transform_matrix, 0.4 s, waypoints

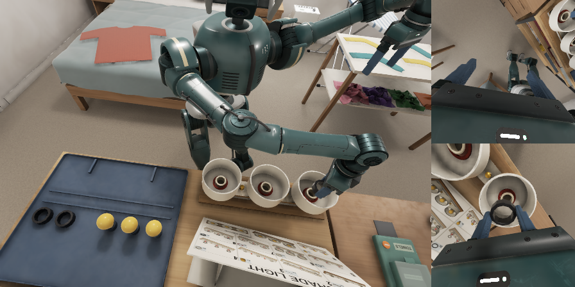R 547 58 161, 0 -2 -100, -46 89 -2, 51. L 351 332 401, 0 0 -100, 0 -100 0, 110. Base. Camera 609 -397 736, -50 31 -81, 45 89 7
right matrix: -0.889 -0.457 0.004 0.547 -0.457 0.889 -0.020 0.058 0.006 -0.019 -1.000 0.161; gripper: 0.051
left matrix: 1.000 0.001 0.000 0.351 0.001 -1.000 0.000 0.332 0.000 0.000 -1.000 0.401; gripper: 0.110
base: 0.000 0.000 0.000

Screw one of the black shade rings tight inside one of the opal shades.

right matrix: -0.890 -0.455 0.013 0.558 -0.456 0.890 -0.017 0.075 -0.004 -0.021 -1.000 0.159; gripper: 0.042
left matrix: 1.000 0.001 0.000 0.350 0.001 -1.000 -0.001 0.332 0.000 0.001 -1.000 0.401
